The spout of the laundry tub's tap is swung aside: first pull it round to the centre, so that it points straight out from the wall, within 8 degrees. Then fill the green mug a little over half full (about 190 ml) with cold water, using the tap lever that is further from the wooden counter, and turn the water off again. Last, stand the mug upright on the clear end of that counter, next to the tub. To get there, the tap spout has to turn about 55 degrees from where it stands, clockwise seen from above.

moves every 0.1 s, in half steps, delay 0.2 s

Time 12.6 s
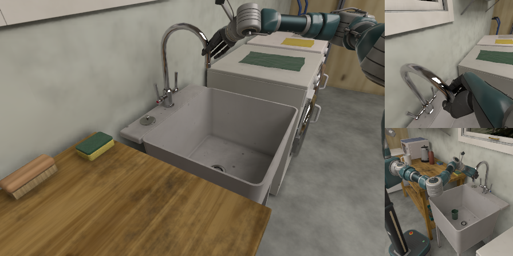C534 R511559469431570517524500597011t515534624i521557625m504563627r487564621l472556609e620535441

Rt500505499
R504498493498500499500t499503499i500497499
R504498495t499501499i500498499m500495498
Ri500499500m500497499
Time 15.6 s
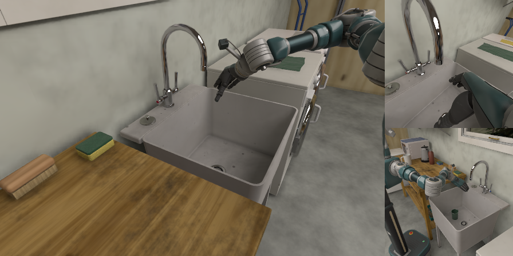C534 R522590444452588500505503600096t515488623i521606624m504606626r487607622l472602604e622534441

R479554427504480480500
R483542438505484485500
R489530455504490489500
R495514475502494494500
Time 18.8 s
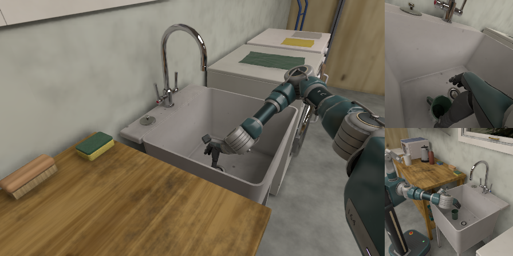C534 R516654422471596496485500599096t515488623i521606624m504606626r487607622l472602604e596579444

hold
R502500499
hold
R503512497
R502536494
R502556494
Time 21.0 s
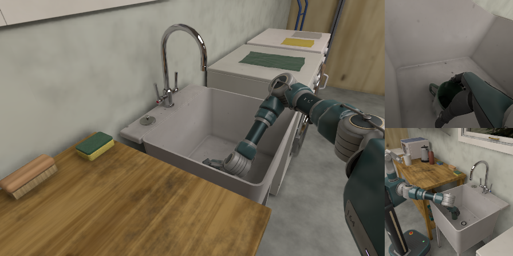C534 R517679421471596496485500599092t515494624i521600625m504601625r487601622l473594607e583586443

Rm500495500r500495500l500496500
Rm500495500r500495500l499496500
Rm500495500r500495500l499495500
Rm500495500r500495500l500496500
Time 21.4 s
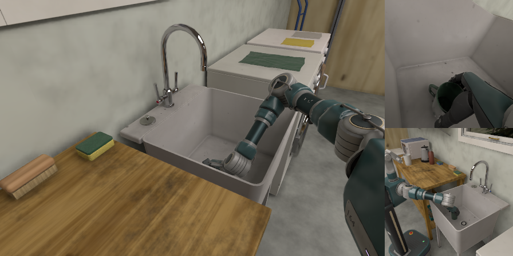C534 R516679421471596496485500599089t515492624i521601625m504593625r487593622l473586609e583586443

Rm500495500r500495500l500495500
Rm500495500r500495500l500495500
Rt500508502i500497501m500499500r500502500l500503501
Rt501527503i499487502m500495499l500513500
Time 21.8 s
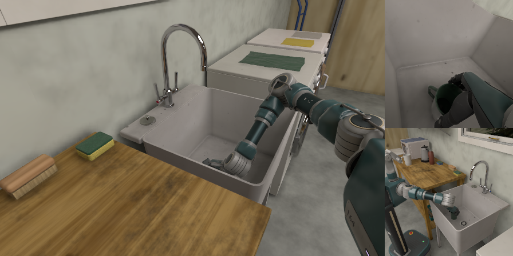C534 R516679421471596496485500599087t515492624i521601625m504587625r487587622l472580609e583586443

Rt501544500i499478502m500490498
Rt501545496i499477501m500483497
Rm500478496
Rm500477496r500499500
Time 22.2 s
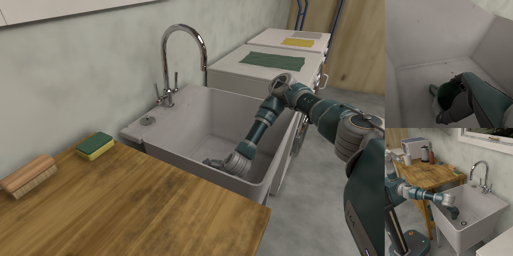C534 R517679421471596496485500599072t516504626i521592627m504590625r487588622l472589609e583586443

Ri500481500
hold
hold
hold
R500500500
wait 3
R501480504500502500500
R498462514t500537496
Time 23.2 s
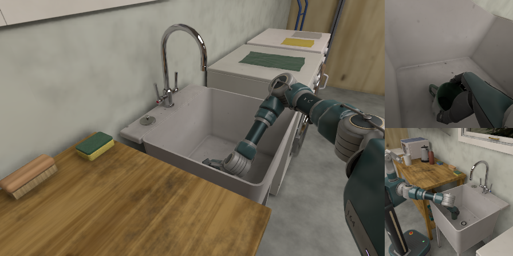C534 R516679421471596496485500599069t515505626i521590627m504590625r487588622l472590609e583586443

R486458538500504500500
R477470560500508500500
R475480576500508500500
R481490584500506500500e518486503
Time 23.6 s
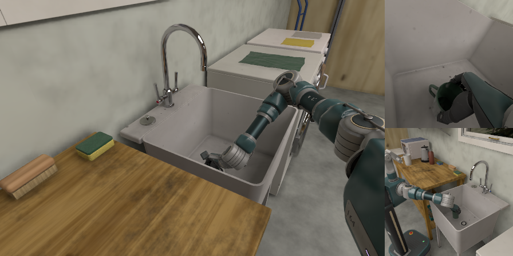C534 R515673427471596496487500599069t515505626i521590627m503590625r487588622l472590609e587584443

R486496588499504502500
R491498589501504502500
R499502585
R499504579
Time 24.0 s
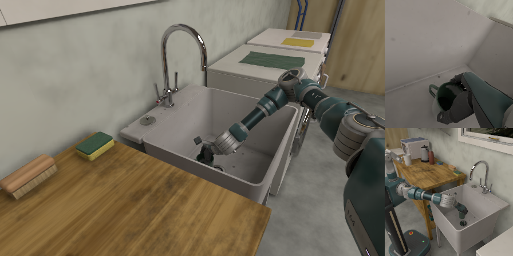C534 R510672445471596497491501600069t515505626i521590627m503590625r487588622l472590609e591582444

R498512560
R499520537
R501526517
R502526507
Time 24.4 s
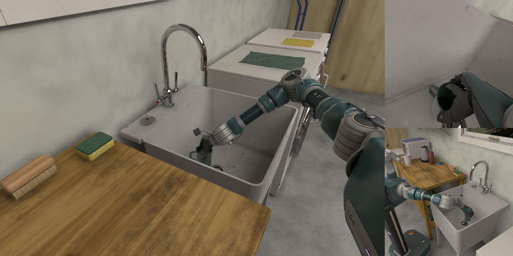C534 R510675460471596498492500600069t515505626i521590627m503590625r487588622l472590609e594582444

R502516501
R501504498
hold
hold
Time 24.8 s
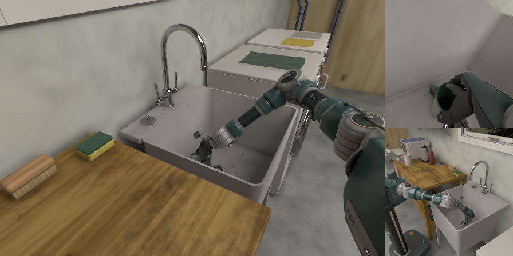C534 R510679462471596498492500600069t515505626i521590627m503590625r487588622l472590609e591583444

hold
R501498498t500528498i500487501m501483498
Rt500509501i500496501m500494500
Rt500499500i500501500m500501500r500501500
Rr500502500l500502500
Rt500500501i500501500m500502500r500503500l500502499
Rt500499501i500501501m500502500r500503500l500503499
Rt500496500i500505500m500507500r500507500l500507497
Rt501491498i500509498m500515499r500514500l500512495
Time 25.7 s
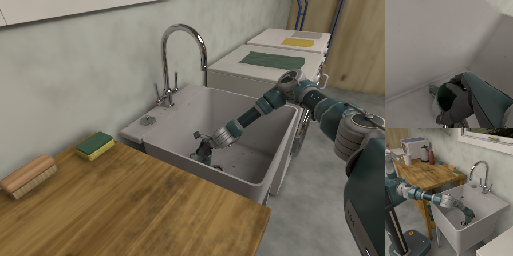C534 R510679462471596498492500600076t514501626i521593626m504592625r487590622l472591609e591583444

Rt501490497i500509497m500513500
Rt501490497i500508497m500507500r500508500l499507496
Rt500496499i500503499r500504500l499505497
Rm500499500
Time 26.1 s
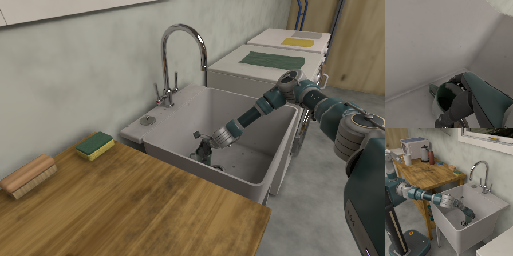C534 R510679462471596498492500600096t515492624i521603625m504606625r487603622l473599605e591583444

Ri500499501
hold
hold
hold
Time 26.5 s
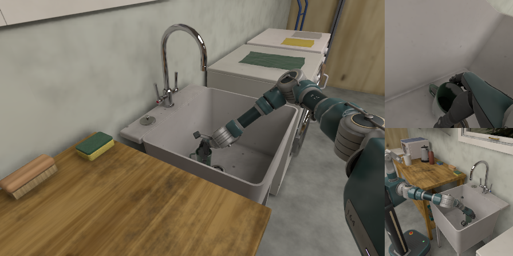C534 R510679462471596498492500600096t515488623i521606624m504607625r487607622l473601604e591583444

R502474499
R502448499
R504430499
R507426504498500501500
R516420515492496506500
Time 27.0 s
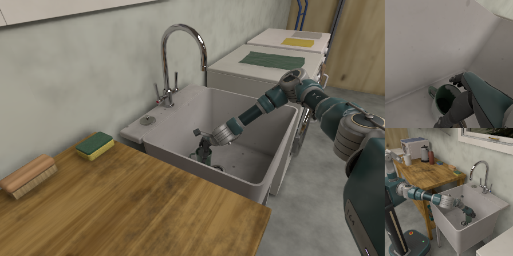C534 R510674462471596498492499600096t515488623i521606624m504607625r487607622l473601604e594582444

R527416527489492509500t500503501i500494501m500497500r500497500l500497502
R534412538487490515500t500508501i500489501m500491500r500492500l500492504
R535408544485490516500t500511501i500486501m500488500r500489500l500490505e591508482
R528408551485490516500t500512500i500488500m500488500r500489500l500490503e570514484
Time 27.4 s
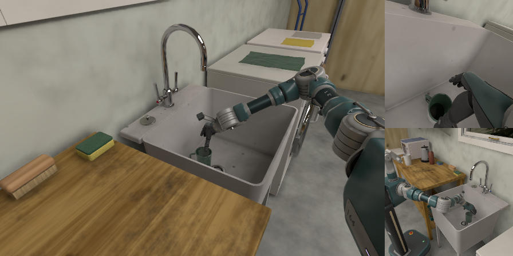C534 R513658465467594493490504599096t515488623i521604625m504606625r487606622l473600604e608580444

R517410555485490516500t500512500i500488500m500488500r500489500l500490502e543512488
R505412560485490516500t500513500i500489500m500488500r500489500l500488500e521506494
R495414563486490517500t500514500i500488500m500488500r500489500l500488500
R488418565486490517500t500512500i500488500m500488500r500488500l500490500
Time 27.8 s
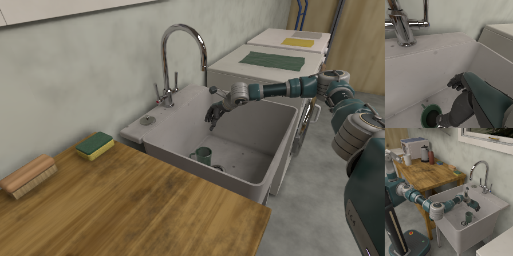C534 R518640475458589481482513598071t515503624i521587625m504591625r487592622l473587609e623582440

R482420566489490515500t500510500i500495500m500488500r500488500
R474420563490492514500t500508500i500495500m500495500r500493500
R467420559490492512500t500502500m500495500r500494500
R457420552493492510500t500503500
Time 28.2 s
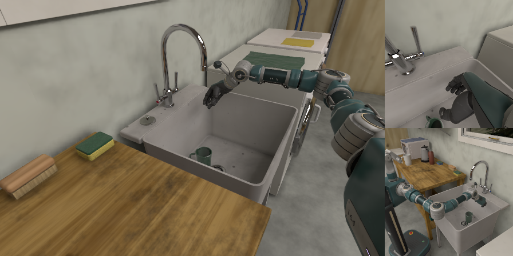C534 R515622489450581469474519595041t515518624i521573626m504575625r487577622l472573609e620582441

R447424544495492509500t500506499i500495499m500497499
R433426534496492505500t500501500i500499500m500499500
R425430525499492502500t499500500i500501500
R419436513502494499500t500498500
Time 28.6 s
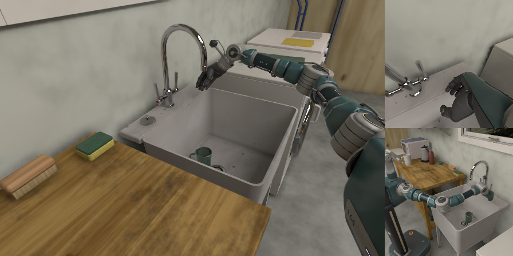C534 R507606501446575462467523592031t515523624i521569625m504570625r487571622l473573609e604577444

R421444505505496497500
R434458498503496497500
R453472496503498497500
R478486495
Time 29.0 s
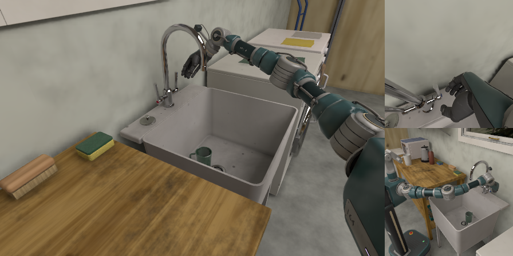C534 R490593506448576460462522590032t515523624i521570625m504570625r487571622l473573609e578569441

R497494495
hold
hold
hold
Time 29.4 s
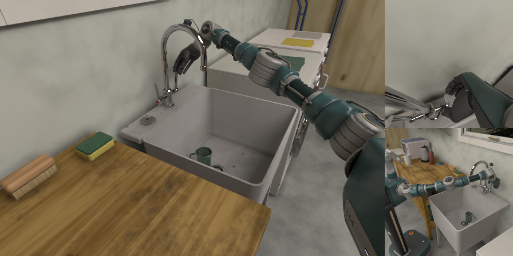C534 R483588506450577460462522590032t515523624i521570625m504570625r487571622l473573609e561563434

hold
R504506499506506502500
R504516501510512503500
R501528496508512502500e556522528
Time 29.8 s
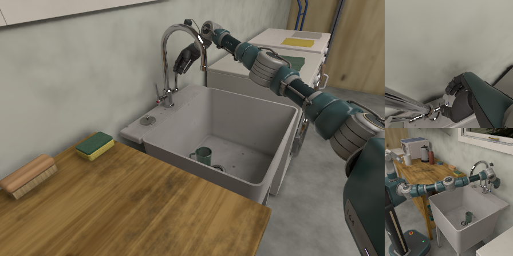C534 R483588506450577461462521590032t515523624i521570625m504570625r487571622l473573609e561563434

R487530488506508502500e524510510
R478530483e501514502
R482528484e496514499
R490518491
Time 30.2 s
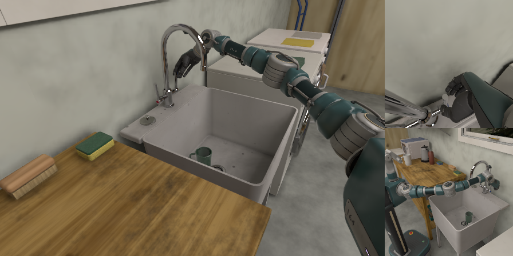C534 R482594506446578468468516593032t515523624i521570625m504570625r487571622l473573609e573567440

hold
R502498494
Rt500502500i500497500m500497500r500496500l500498500
Rt500504500i500495500m500495500r500494500l500496500
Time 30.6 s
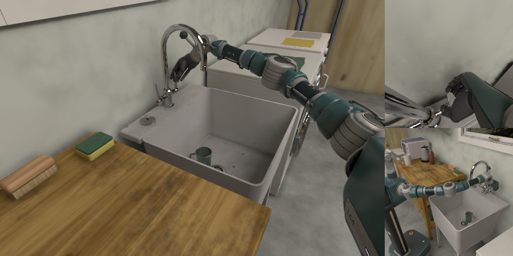C534 R478598505446578468468516593032t515523624i521570625m504570625r487571622l473573609e573568440

Ri500495500m500495500r500494500l500495500
Rt500504500i500495500m500495500r500494500l500495500
Ri500495500m500495500r500494500l500495500
Rt500503500i500495500m500495500r500494500l500495500
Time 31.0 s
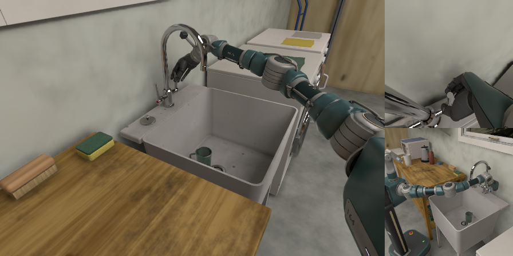C534 R479598505446578468468516593024t515526624i521566625m504566625r487565622l472569609e573569440

Rt500503500i500495500m500495500r500494500l500494500
Rt500504500i500495500m500495500r500494500l500494500
Rt500504500i500495500m500495500r500494499l500494500
R504498495t500504501i500494500m500500499r500495499l500494500
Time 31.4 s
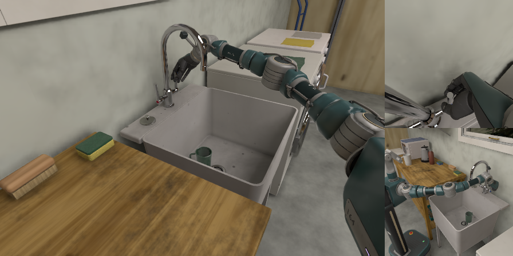C534 R479598505446578468468516593014t515530624i521559626m504559626r487557622l472561610e573568440

Rt500504500i500494500l500494500
Rt499505500i500495500
Rt499506500
R503496497t500503500
